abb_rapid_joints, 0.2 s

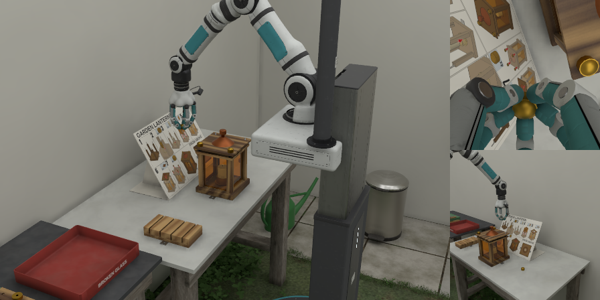R joints 8 33 103 1 43 -115, 590 -68 278, 0 1 -100, -30 96 1, 18, tips 0 -16 146, 15 -5 147, 11 14 147, -11 15 146, -17 -5 146. Torso joints 839. Base. Camera -486 1676 1073, 41 -81 -41, -89 -45 -1
MoveAbsJ [7.7,33.4,103.5,0.8,42.9,-115.4], vmax, fine, tool0;
g_MoveTo 18.3;
Set_thumb [0.0,-16.0,146.4];
Set_index [15.5,-4.6,146.8];
Set_middle [10.6,13.6,146.6];
Set_ring [-10.7,14.8,146.4];
Set_little [-17.4,-5.4,146.5];
Set_torso [838.9];
Set_base [0.0,0.0,0.0];

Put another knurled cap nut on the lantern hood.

MoveAbsJ [13.2,31.0,108.2,0.2,40.4,-134.0], vmax, fine, tool0;
g_MoveTo 3.7;
Set_thumb [0.0,-6.0,141.4];
Set_index [-0.4,-1.2,137.7];
Set_middle [-0.4,1.6,137.6];
Set_ring [-1.2,1.9,138.2];
Set_little [-2.4,-0.4,137.5];
